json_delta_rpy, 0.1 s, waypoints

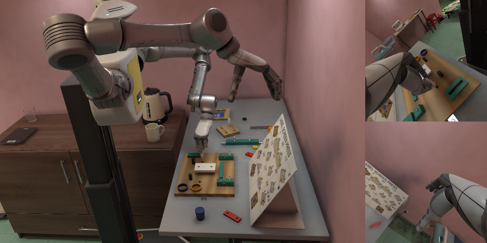R 535 -410 555, 0 0 -100, 100 0 0, 104, tips 9 -10 133, 25 112 135, 7 113 135, -11 113 131. L 364 63 90, 0 0 -100, 36 93 0, 3, tips 16 -36 134, 17 -63 136, 7 -49 68, -11 -47 60. Base. Camera 399 -1259 922, -7 89 -45, 99 3 -11

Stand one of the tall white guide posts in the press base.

{"right": {"position": {"x": 0.5, "y": -1.4, "z": -0.6}}, "left": {"position": {"x": 0.4, "y": -0.7, "z": 0.1}, "rotation": {"roll": 0.1, "pitch": -0.2, "yaw": 0.4}, "grip": 0.00, "thumb": {"thumb_x": 0.7, "thumb_y": -14.5, "thumb_z": -4.4}, "index": {"index_x": 1.9, "index_y": 13.6, "index_z": -4.8}, "middle": {"middle_x": -0.1, "middle_y": 0.0, "middle_z": -0.1}, "ring": {"ring_x": 0.0, "ring_y": -0.1, "ring_z": 0.0}}, "base": {"forward": 0.2, "left": 0.3, "turn_left": -0.1}}
